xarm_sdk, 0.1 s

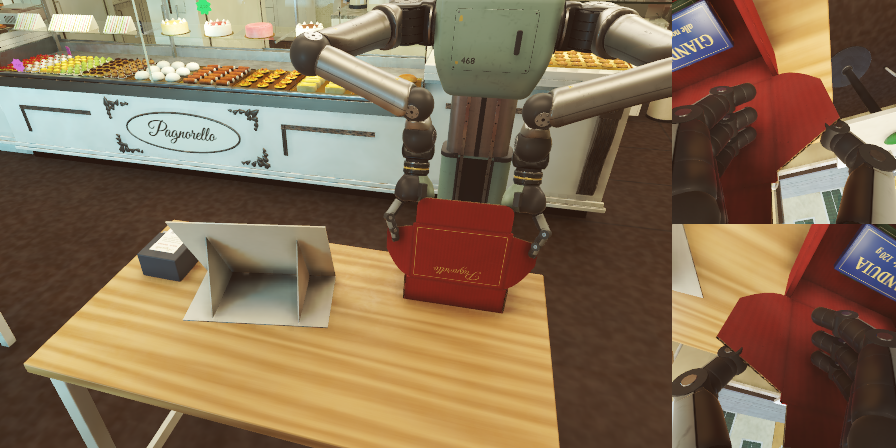R 519 -128 981, 36 2 -93, -46 87 -16, 51, tips 0 -36 144, 23 33 147, 0 33 147, -23 33 146. L 509 115 981, 36 2 -93, 36 92 16, 50, tips 0 35 145, 23 -33 147, 0 -33 146, -23 -34 146. Base. Camera 1469 -8 1642, -79 -26 -55, -29 96 -3
right.set_servo_cartesian([518.8, -128.5, 980.7, -170.1, 19.0, -148.9])
right.set_gripper_position(346)
right.move_thumb(0.0, -35.5, 144.5)
right.move_index(23.0, 33.0, 146.6)
right.move_middle(0.0, 33.5, 146.6)
right.move_ring(-23.0, 33.1, 146.4)
left.set_servo_cartesian([509.0, 115.5, 980.7, 170.5, 19.0, 155.6])
left.set_gripper_position(340)
left.move_thumb(0.0, 35.5, 145.0)
left.move_index(23.0, -33.2, 146.8)
left.move_middle(0.0, -32.6, 146.2)
left.move_ring(-23.0, -33.9, 146.5)
base.move(0.0, 0.0, 0.0)

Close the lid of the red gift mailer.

right.set_servo_cartesian([507.0, -124.7, 981.2, -172.8, 22.6, -159.1])
right.set_gripper_position(340)
right.move_thumb(0.0, -34.5, 145.4)
right.move_index(23.0, 33.2, 146.5)
right.move_middle(0.0, 33.3, 146.2)
right.move_ring(-23.0, 32.9, 147.3)
left.set_servo_cartesian([497.9, 110.1, 980.7, 173.0, 22.6, 165.7])
left.set_gripper_position(337)
left.move_thumb(0.0, 34.8, 144.3)
left.move_index(23.0, -33.4, 147.0)
left.move_middle(0.0, -33.0, 146.2)
left.move_ring(-23.0, -33.3, 146.4)
base.move(0.0, 0.1, 0.0)
